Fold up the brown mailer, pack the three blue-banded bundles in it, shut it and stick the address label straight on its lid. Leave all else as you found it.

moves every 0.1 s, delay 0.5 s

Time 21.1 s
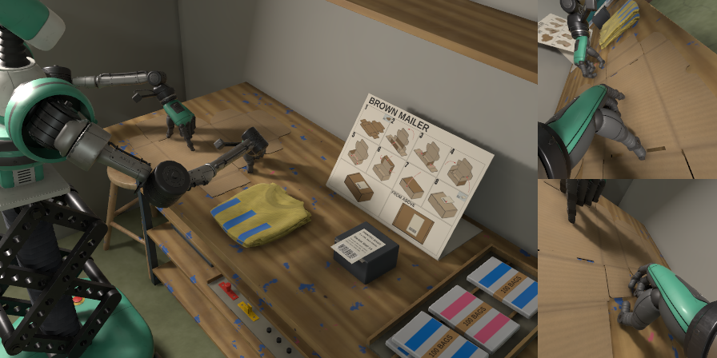C536 R490771643500599517495483598015t516526605i517569608m506543574r490540566l478538560e442722548 L431769675502600500426501567075t515516620i515395624m506456574r490460566l478461560e332724694

Rt505499502
Lt500499501
R496507505t506500502 Li501502501
R495507506 Lt499499500
Rt506501501 Li501501500
Rt507502501
R495507504
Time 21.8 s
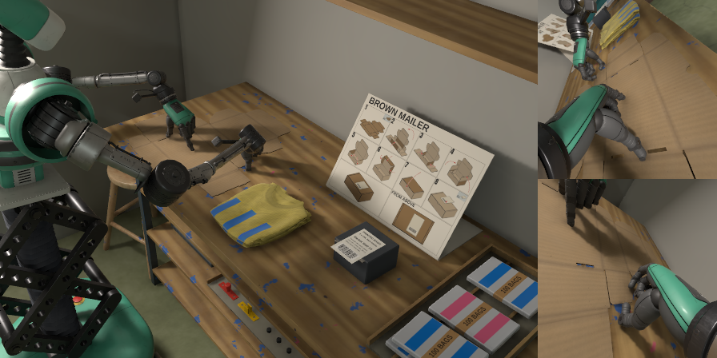C536 R489771646500599517495483598017t515524606i517569608m506543574r490540566l478538560e442722549 L431769675502600500426502567076t516517620i515396624m506456574r490460566l478461560e332724694

Li501500500
Rt507503501
Rt507503501 Li501499499
Rt508504501 Lt499498501i501498499
R495504504
R495500504 Li501497499
R495495504t508505500 Li501496498
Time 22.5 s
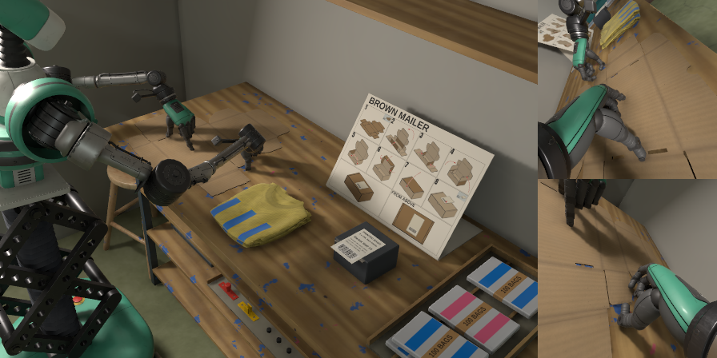C536 R488771647500599517495483598018t515523607i517569608m506543574r490540566l478538560e442722550 L431769675502600499425502567075t515517619i515397625m506456574r490460566l478461560e332724694

R496492504 Lt499499501i501495498
R497490504t506507498
R497490505t505508497 Li501494497
R496491505t504509497 Lt499498500i501493497
R496492505t504509497 Li501492496
R495491506t503509497
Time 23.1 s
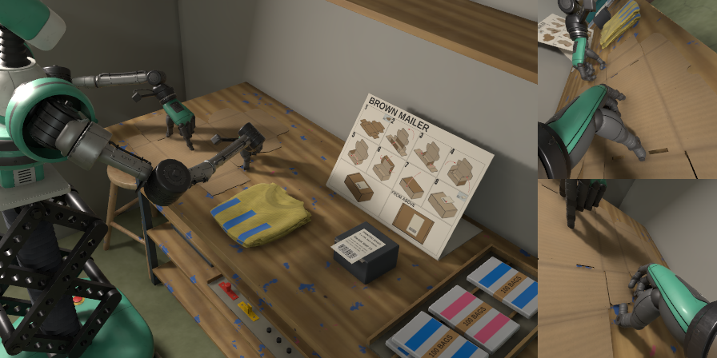C536 R488770647500599517495483598020t518521608i517569608m506543574r490540566l478538560e442722550 L431769676502600499425502567075t515517620i515397625m506456574r490460566l478461560e331724694

R494489508 Li501491496
R492486511 Li501491496
R490484514t502507499 Li501491496
R488484518t502506500 Li501491496
R486486521t501505500 Li501491496
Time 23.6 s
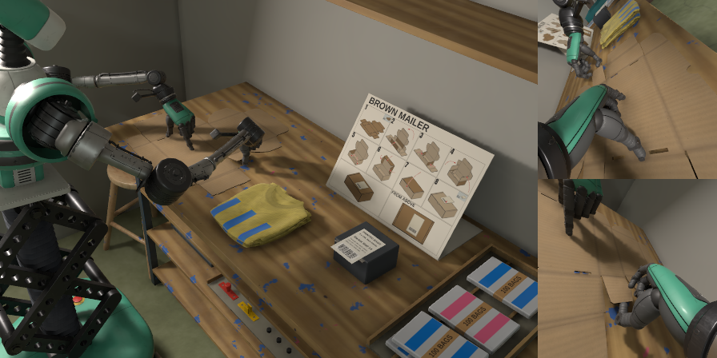C536 R487765647500598517495483598018t519523607i517569608m506543574r490540566l478538560e443721549 L431769676502600500425502567075t515517619i515396624m506456574r490460566l478461560e331724694

R484492523t500503501
R483500525t499500501
R482507526t498498502
R482514526t498496503
R484520524t497494504e495504517
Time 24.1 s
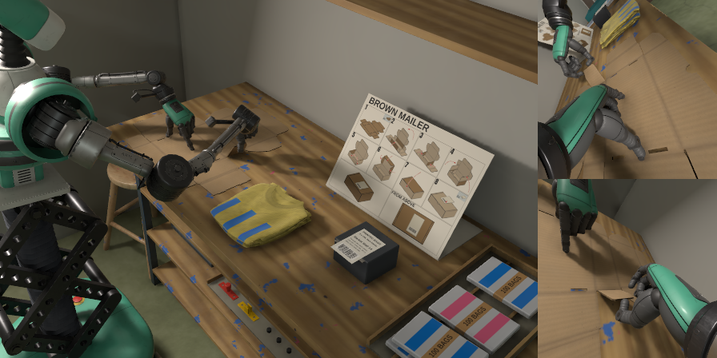C536 R483757653499598518495482598013t520528604i517569608m506543574r490540566l478538560e444719550 L431769676502600500425501566076t514516619i515393623m506456574r490460566l478461560e331724694

R484520523t498495502
R487520519 Li501495497
R490522514t499497501
R496510507 Li501496498
R501486500
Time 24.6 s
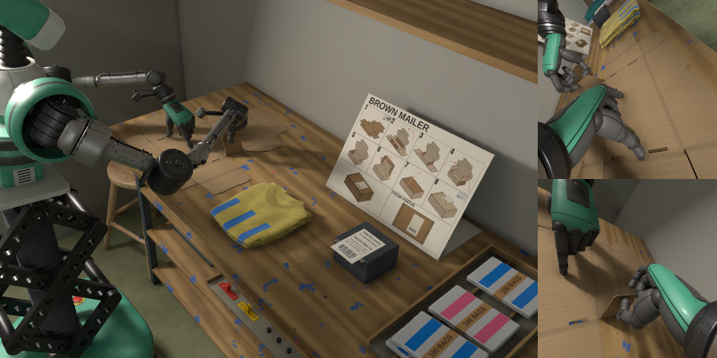C536 R475758665499599517495483598013t518528606i517569608m506543574r490540566l478538560e443720558 L431769676501600500425501566077t514516619i515391622m506456574r490460566l478461560e332724694

R506463491
R507453481t500501499 Lt499499501
R501460471500498500500t501501499 Li501496498
R492475462500495501500
R483491455500493501500
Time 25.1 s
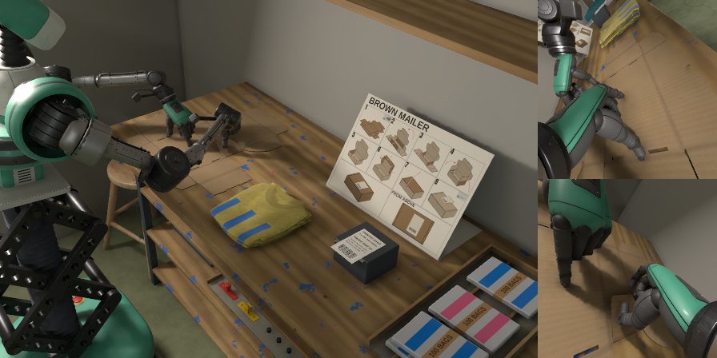C536 R470766672499599517495483598018t516523607i517569608m506543574r490540566l478538560e440722564 L431769676501600500425501567077t515516619i515392623m506456574r490460566l478461560e332724694

R477500451500491501500t500501500e499499449
R473504448499490501500
R472507448499489501500
R472506448500489501500
R473507448500489501500 Li501496498
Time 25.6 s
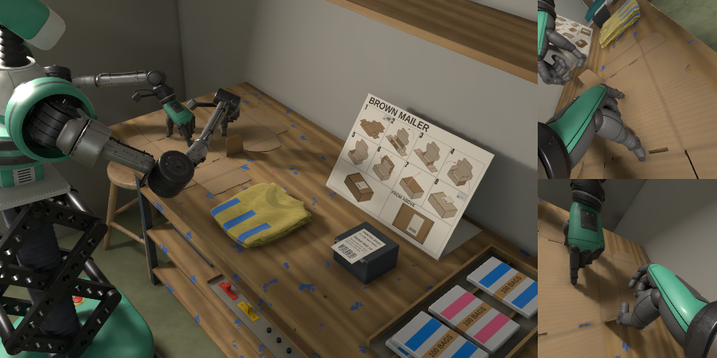C536 R469748659499598518491482598017t517524607i517569608m506543574r490540566l478538560e444718553 L431769676501600500425501566078t514517620i515392623m506456574r490460566l478461560e332724694

R476512451500491501500
R480521456499493501500
R486534462499495501500
R493544467 Li502496498
R497544477
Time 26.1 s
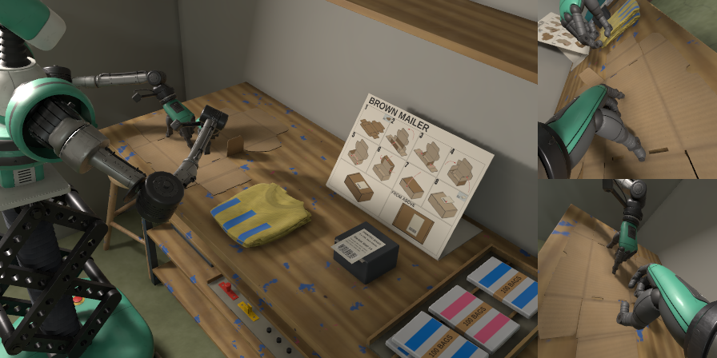C536 R455750634496598517475482595016t517525607i517569608m506543574r490540566l478538560e441716527 L431769676501600500425501566078t514517619i515392623m506456574r490460566l478461560e332724694

R499533489
R499519498
R500508501
R499503503 Li501496498
R496501507
